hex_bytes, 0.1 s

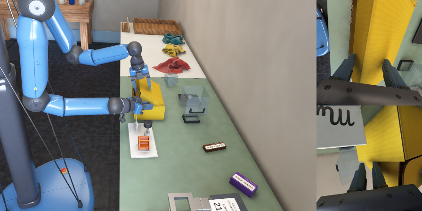R 19 735 1153, 71 33 63, -66 0 75, 18. L -21 695 1256, 24 97 3, 97 -24 11, 66. Base. Camera 837, 5 54 84, 100 -9 0

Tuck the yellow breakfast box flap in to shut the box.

800800800800800800CE08047B984C84B7F37E44D4800800800
